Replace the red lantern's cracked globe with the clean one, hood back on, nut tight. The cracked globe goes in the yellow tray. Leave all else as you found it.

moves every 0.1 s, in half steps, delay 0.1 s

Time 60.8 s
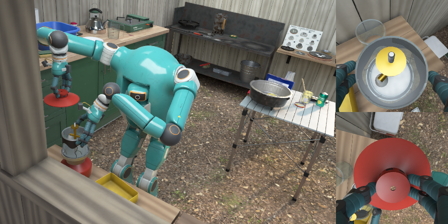C529 R401642535500600500521500598045t500469645i512531646m488531646e363603597 L426674500447581475457500590107t500562646i512438647m488439646e523658495

L494510498t500496501i500502501m500503501
Lt500499500i500502500m500501500
Lt500499500m500504500
Lt500500499i500501499
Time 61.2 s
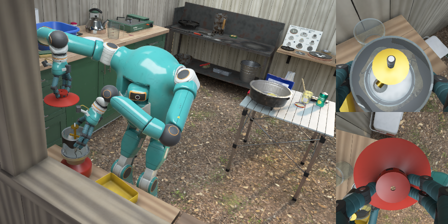C529 R401642535500600500521500598045t500469645i512531646m488531646e363603597 L425675500447581475457500590103t500561646i512440647m488441647e523658495

Lt500497500i500503500m500504500
Lt500497500i500504500m500505500
L500500500t500496500i500505500m500499500
Lt500501500m500499500
Lt500499500i500501500m500503500
Lt500494501i500505501m500508501
Lt500489501i500509501m500511501
L499498502t500489501
L499494502i500510501m500512501
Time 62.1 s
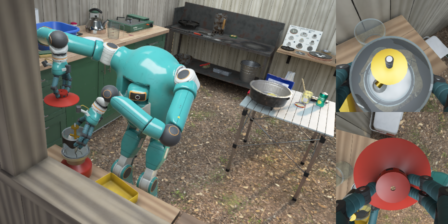C529 R401643535500600500521500598045t500469645i512531646m488531646e363603597 L426675499447581475457500590096t500556646i512443647m488443646e523658495

L499480502
L499458502
L499436502
L500422500
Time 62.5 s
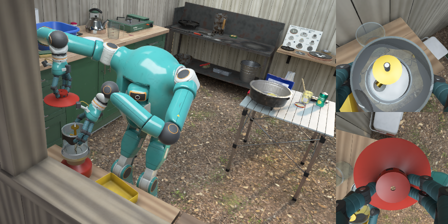C529 R401642535500600500521500598045t500469645i512531646m488531646e363603597 L425669500447581475457500590096t500557646i512444647m488444647e521656494

L501414498
L501412498e474452494
L501412498e474450494
L498412499e485430490
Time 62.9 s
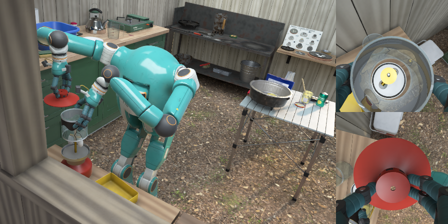C529 R401642535500600500521500598045t500469645i512531646m488531646e363602597 L425649500447581475457500590096t500557646i512444647m488444647e515643492

L500422500e494426489
L500434500e493442495
L500460500
L500480500
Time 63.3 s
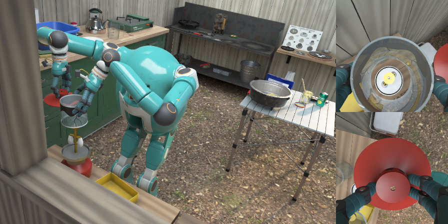C529 R401642535500600500521500598045t500469645i512531646m488531646e363602597 L425635500447581475457500590096t500557646i512444647m488444647e514630491

hold
hold
L522500483500498500500
L544500463
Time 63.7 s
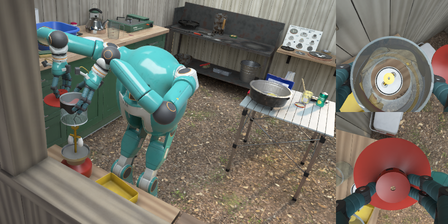C529 R401643535500600500521500598045t500469645i512531646m488531646e363603597 L427635498447581475457500590096t500558646i512444647m488444647e515630490

L566500446500496500500
L580496436500496500500
L590490438500496500500e601488487
L595480448500494500500e604478492
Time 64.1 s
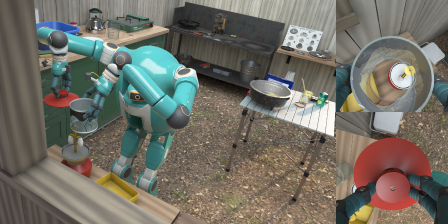C529 R401643535500600500521500598045t500469645i512531646m488531646e363603597 L443634486448581473454500589096t500558646i512444647m488444647e533631487

L597464471500494500500
L595454493500494500500e586462505
L584440521498494499500e574442509
L573432545501494498500e561428513
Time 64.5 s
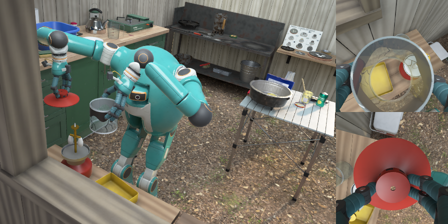C529 R401643535500600500521500598045t500469645i512531646m488531646e363602597 L463625483449581470450500587096t500558646i512444647m488444647e551622488

Re501494503 L560430561501494498500e547422516
L550428570e539418521
L546428575500496500500e534414528
L544430577500496500500e525420529
